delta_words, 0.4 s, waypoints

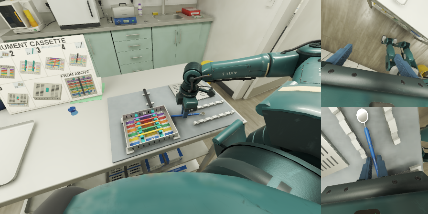R 109 441 385, 0 100 0, 11 0 -99, 14. L -480 138 -104, 0 100 0, 81 0 58, 110. Base. Head -35 46. Camera 466, 0 72 70, 100 0 0

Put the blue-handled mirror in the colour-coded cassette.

R up 3 close 14 L right 0 B500500500 E500500
